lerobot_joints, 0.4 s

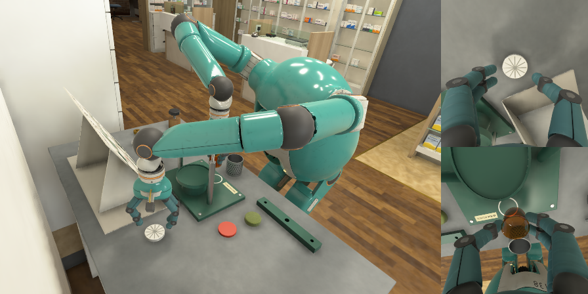R joints 142 40 -102 114 -69 64 6, 382 19 96, -1 0 -100, -3 -100 0, 35, tips 0 -26 145, 12 26 146, -12 26 146. L joints 123 47 -103 63 -68 74 13, 643 158 48, 0 -1 -100, 90 -43 0, 59, tips 0 39 145, 12 -37 147, -12 -37 147. Torso joints 377. Base. Camera 787 655 590, -47 -71 -52, -86 51 8
{"right_j1.pos": 142.2, "right_j2.pos": 40.3, "right_j3.pos": -101.7, "right_j4.pos": 113.8, "right_j5.pos": -69.0, "right_j6.pos": 64.3, "right_j7.pos": 6.2, "right_grip.pos": 28, "right_thumb_x.pos": 0.0, "right_thumb_y.pos": -26.3, "right_thumb_z.pos": 144.8, "right_index_x.pos": 11.5, "right_index_y.pos": 25.5, "right_index_z.pos": 146.5, "right_middle_x.pos": -11.5, "right_middle_y.pos": 25.8, "right_middle_z.pos": 146.3, "left_j1.pos": 122.6, "left_j2.pos": 46.7, "left_j3.pos": -102.5, "left_j4.pos": 63.3, "left_j5.pos": -68.4, "left_j6.pos": 74.2, "left_j7.pos": 12.6, "left_grip.pos": 47, "left_thumb_x.pos": 0.0, "left_thumb_y.pos": 38.8, "left_thumb_z.pos": 145.4, "left_index_x.pos": 11.5, "left_index_y.pos": -37.5, "left_index_z.pos": 146.6, "left_middle_x.pos": -11.5, "left_middle_y.pos": -37.5, "left_middle_z.pos": 146.6, "t1.pos": 376.6, "forward.pos": 0.0, "left.pos": 0.0, "turn_left.pos": 0.0}

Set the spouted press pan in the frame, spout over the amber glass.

{"right_j1.pos": 139.9, "right_j2.pos": 36.0, "right_j3.pos": -103.5, "right_j4.pos": 110.6, "right_j5.pos": -71.8, "right_j6.pos": 61.6, "right_j7.pos": 9.7, "right_grip.pos": 16, "right_thumb_x.pos": 0.0, "right_thumb_y.pos": -9.9, "right_thumb_z.pos": 139.3, "right_index_x.pos": 11.5, "right_index_y.pos": 12.0, "right_index_z.pos": 142.6, "right_middle_x.pos": -11.5, "right_middle_y.pos": 12.3, "right_middle_z.pos": 142.6, "left_j1.pos": 122.5, "left_j2.pos": 46.7, "left_j3.pos": -102.5, "left_j4.pos": 63.2, "left_j5.pos": -68.4, "left_j6.pos": 74.2, "left_j7.pos": 12.5, "left_grip.pos": 47, "left_thumb_x.pos": 0.0, "left_thumb_y.pos": 39.0, "left_thumb_z.pos": 145.4, "left_index_x.pos": 11.5, "left_index_y.pos": -37.8, "left_index_z.pos": 146.7, "left_middle_x.pos": -11.5, "left_middle_y.pos": -37.8, "left_middle_z.pos": 146.6, "t1.pos": 376.4, "forward.pos": 0.0, "left.pos": 0.0, "turn_left.pos": 0.0}
